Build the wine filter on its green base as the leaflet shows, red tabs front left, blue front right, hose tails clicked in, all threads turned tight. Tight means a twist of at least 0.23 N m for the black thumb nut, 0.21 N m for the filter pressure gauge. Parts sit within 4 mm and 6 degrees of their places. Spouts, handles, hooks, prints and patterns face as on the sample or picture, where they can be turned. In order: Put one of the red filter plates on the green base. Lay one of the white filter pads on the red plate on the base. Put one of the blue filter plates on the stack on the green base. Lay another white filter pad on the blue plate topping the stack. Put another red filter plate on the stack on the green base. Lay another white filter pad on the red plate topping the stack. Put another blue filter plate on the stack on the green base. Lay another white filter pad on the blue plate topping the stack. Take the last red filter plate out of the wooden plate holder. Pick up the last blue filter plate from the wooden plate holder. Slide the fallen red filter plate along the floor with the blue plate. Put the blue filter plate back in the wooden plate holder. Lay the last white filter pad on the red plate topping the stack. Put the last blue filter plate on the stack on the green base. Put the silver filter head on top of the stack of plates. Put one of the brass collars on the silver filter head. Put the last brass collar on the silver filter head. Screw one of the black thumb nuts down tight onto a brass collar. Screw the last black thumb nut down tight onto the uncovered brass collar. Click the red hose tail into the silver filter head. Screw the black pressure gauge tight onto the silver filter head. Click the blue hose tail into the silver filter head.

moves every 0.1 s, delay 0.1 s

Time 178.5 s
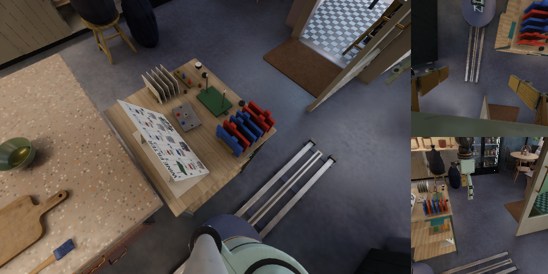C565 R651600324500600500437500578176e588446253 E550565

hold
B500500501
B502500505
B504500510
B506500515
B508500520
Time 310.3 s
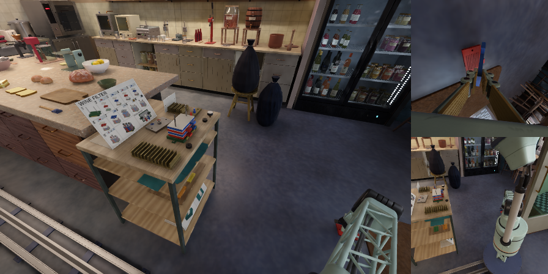C537 R769825407560574529538441571012e668661344 E484537

R513502510497495494500
R509505506499497496500
R504508503
R502509502
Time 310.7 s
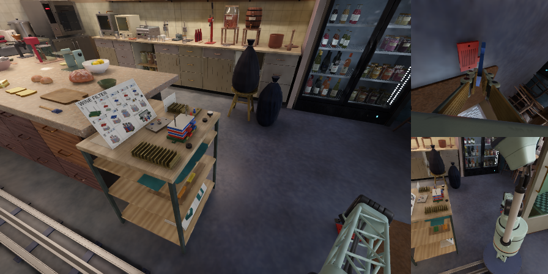C537 R774826410563572529530444577012e665670343 E484537

R501509501
R501508501
R500508500
R501505501
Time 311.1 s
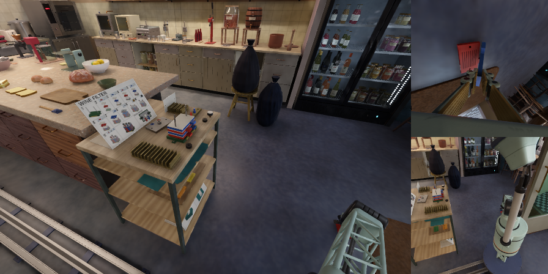C537 R775830411563572529529443577012e662677341 E484537

hold
hold
hold
R500500500500500499500
hold
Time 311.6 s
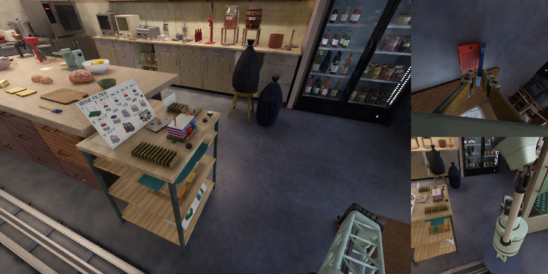C537 R775831411563572529529443577012e661680340 E484537

R499500499
R498499498
R498499496
R498499494
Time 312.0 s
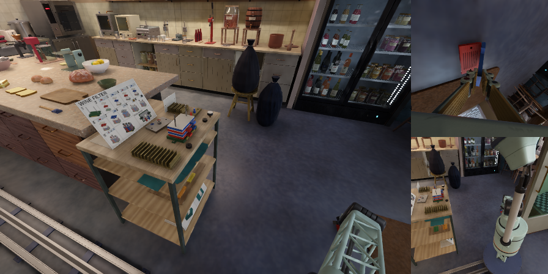C537 R774831410564571529528443577012e661679341 E484537

R499499492500501502500
R500499490500503503500
R500499487501504503500
R500499486502504503500
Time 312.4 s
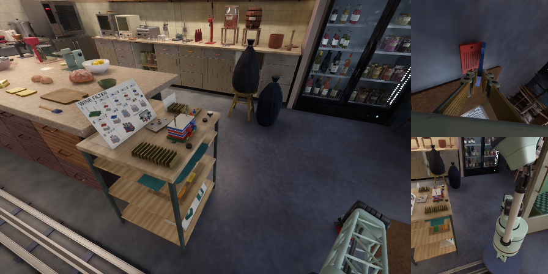C537 R774831407563572528532443576012e664675341 E484537

R499500484502505503500
R499499483501506504500
R499497485501505504500
R498498485501505503500
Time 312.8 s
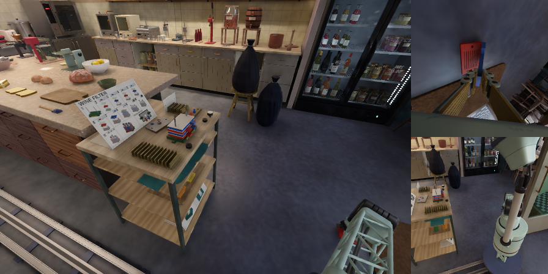C537 R774831400562574527539442571012e667671339 E484537

R497500484501505503500
R496500483501506503500
R496498483501506504500
R497497485502505504500
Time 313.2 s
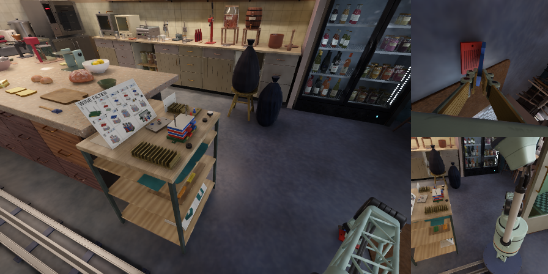C537 R773830394560576524547441566013e670666339 E484537

R496499486501505504500
R496499486501505503500
R496498486502505503500
R494499485502505503500
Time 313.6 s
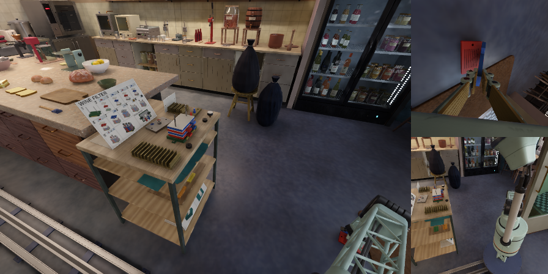C537 R771830388559578523554442560012e673661338 E484537

R494500485501505504500
R494499486501506504500
R494498488502505503500
R492499487501505503500
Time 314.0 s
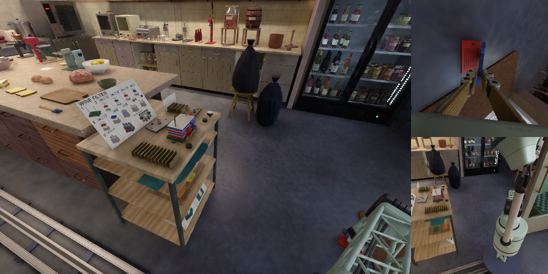C537 R769829382557580521561442554012e676657336 E484537

R492500486501505504500
R492499486500506505500
R493499486500505505500
R494498490500505503500
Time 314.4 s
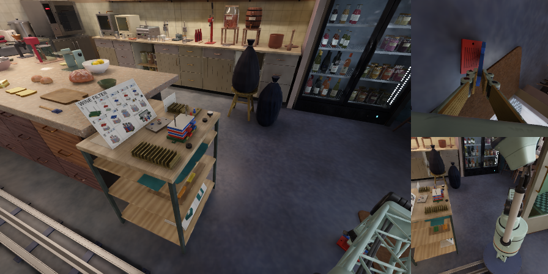C537 R765830376555581519568443547012e678653335 E484537

R496499494500503502500
hold
hold
hold
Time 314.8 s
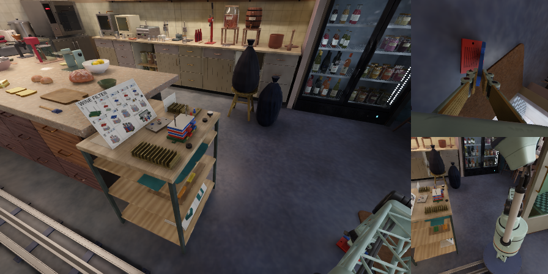C537 R764829374554582518570445545012e679651335 E484537

hold
hold
R495499497500501500500
R489499493501503500500
R483500489500505501500
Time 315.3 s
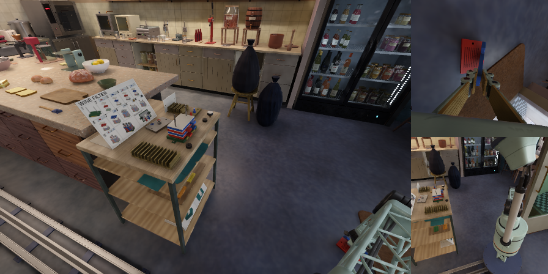C537 R763829374554582518571445544012e679650335 E484537

R480500487499505502500
R477500485499506503500
R475500484499507503500
R475499485500507502500
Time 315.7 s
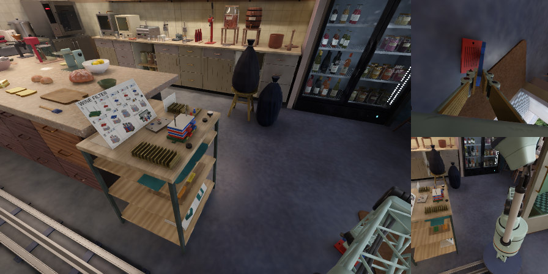C537 R755829369555582515574444538012e679647338 E484537

R474500486500507502500
R474500487500507503500
R473500487499507503500
R473499488499507503500
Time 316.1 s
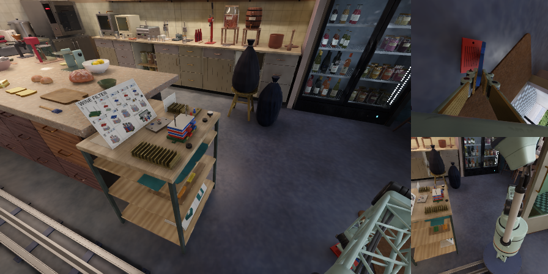C537 R743829363555583511578444529012e678643341 E484537

R472499490499507502500
R472500490500507502500
R472500491500507502500
R472500492500507502500
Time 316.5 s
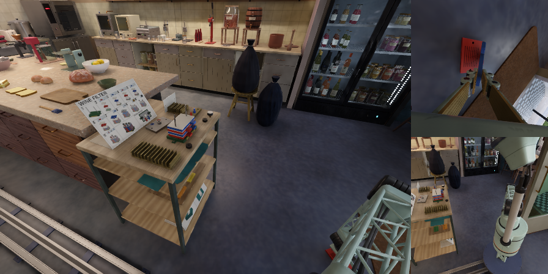C537 R731829358554584506581446521012e675641346 E484537

R471500492499507502500
R471500493500507503500
R472499495500507502500
R475500495500506502500
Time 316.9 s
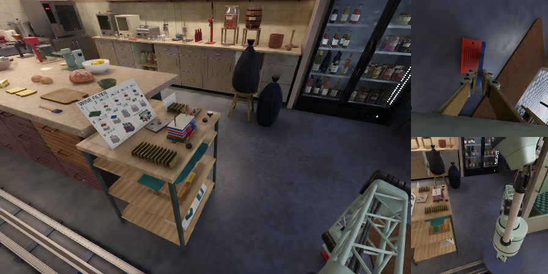C537 R719829355554584501584447512012e671639352 E484537

R478500496500505502500
R483499498500504502500
R486499499500503501500
R492499499
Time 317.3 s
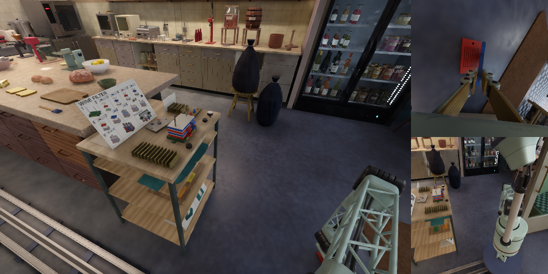C537 R709829353552585497585448505012e667639357 E484537

hold
R500500500
hold
hold
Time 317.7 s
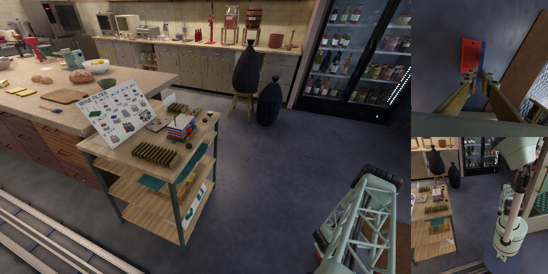C537 R707829353552585497585448504012e666638358 E484537

hold
R500488500
R499475500
R497462502500500501500
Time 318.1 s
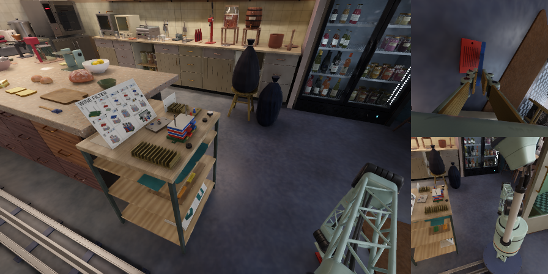C537 R707825353552585497585448504012e666637358 E484537

R494455503499499502500
R486448506498498504500
R477446510497497507500
R470444513497496509500
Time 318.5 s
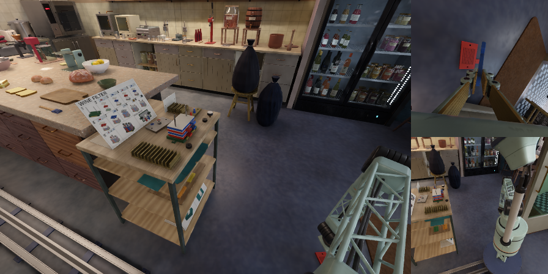C537 R703806355548587498587452507012e668617361 E484537

R466444515497495510500
R464444516497494510500
R463444516497494509500
R463444515498494509500
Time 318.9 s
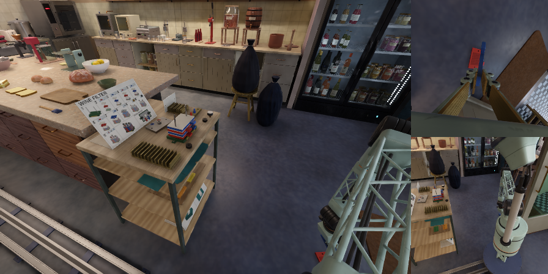C537 R688781361537593498592464516012e663588367 E484537

R463444516499494509500
R464445515499494509500
R463445515499494509500
R463444516500494509500
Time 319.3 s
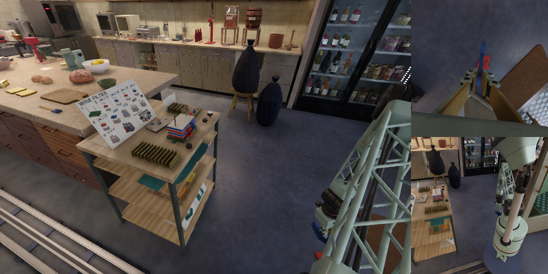C537 R672757368526597500594475525012e653561370 E484537

R463444516500493508500
R464444516500493508500
R464444516501493508500
R463444516502492508500
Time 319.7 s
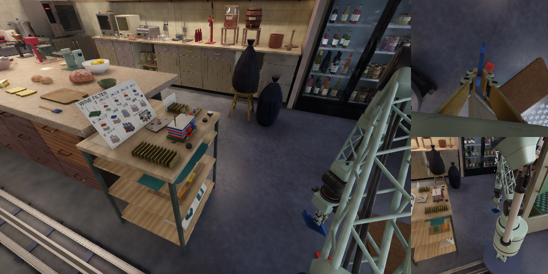C537 R656733374515599502593485534012e640535368 E484537

R463444516502492507500
R463444516502492507500
R463443516502492507500
R464442518503492506500
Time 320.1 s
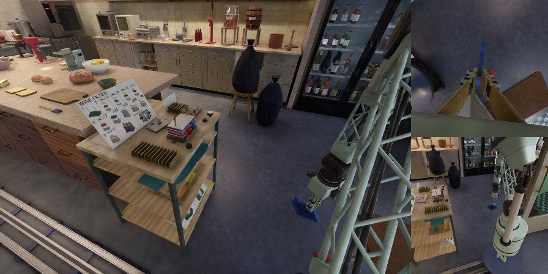C537 R640710381506600506589492545012e626512362 E484537

R464443517503491506500
R465443519504491506500
R464443517504491506500
R464442518504491506500
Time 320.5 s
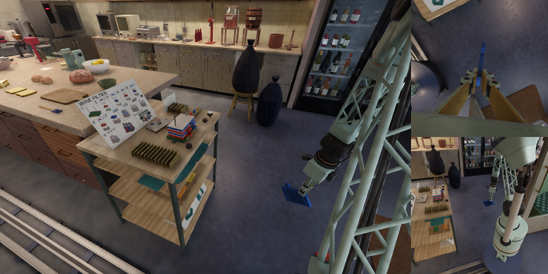C537 R625686388499599511583495555012e610491353 E484537

R464443517505490505500
R464443517505490505500
R463442517505490505500
R463443517505489505500
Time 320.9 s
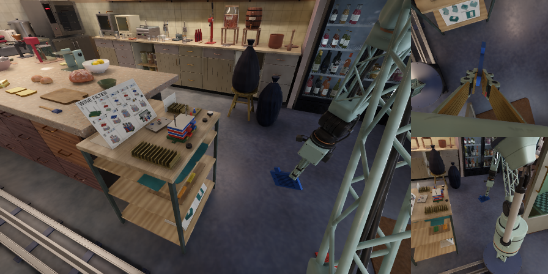C537 R609662394492598516575496566012e594473340 E484537

R463444517506489505500
R461444517506488505500
R459446517506488506500
R457449517505487506500
